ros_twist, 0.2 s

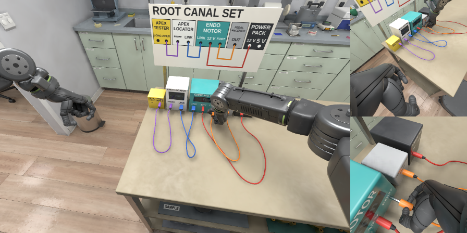R 653 -83 31, 42 52 -75, 0 -82 -57, 4, tips 16 27 90, 16 48 92, 6 38 53, -8 36 47, -19 35 43. L 405 331 191, -45 -19 -87, -86 35 37, 18, tips 14 -18 91, 14 -61 91, 5 -36 62, -8 -33 55, -18 -33 50. Base. Head 8 46. Camera 134 13 545, 69 9 -72, 14 -99 0

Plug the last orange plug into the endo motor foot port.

right_twist: {linear: {x: 0.023, y: 0.001, z: 0.002}, angular: {x: 0.00, y: 0.00, z: 0.00}}
right_gripper: {position: 0.000}
right_thumb: {thumb_x: -0.001, thumb_y: 0.022, thumb_z: -0.010}
right_index: {index_x: 0.003, index_y: -0.022, index_z: -0.011}
right_middle: {middle_x: 0.000, middle_y: 0.000, middle_z: 0.000}
right_ring: {ring_x: 0.000, ring_y: 0.000, ring_z: 0.000}
right_little: {little_x: 0.000, little_y: 0.000, little_z: 0.000}
left_twist: {linear: {x: 0.000, y: 0.000, z: 0.000}, angular: {x: 0.00, y: 0.00, z: 0.00}}
left_gripper: {position: 0.018}
left_thumb: {thumb_x: 0.000, thumb_y: 0.000, thumb_z: 0.000}
left_index: {index_x: 0.000, index_y: 0.000, index_z: 0.000}
left_middle: {middle_x: 0.000, middle_y: 0.000, middle_z: 0.000}
left_ring: {ring_x: 0.000, ring_y: 0.000, ring_z: 0.000}
left_little: {little_x: 0.000, little_y: 0.000, little_z: 0.000}
cmd_vel: {linear: {x: 0.000, y: 0.000}, angular: {z: 0.00}}
head: {pan: 0.00, tilt: 0.00}
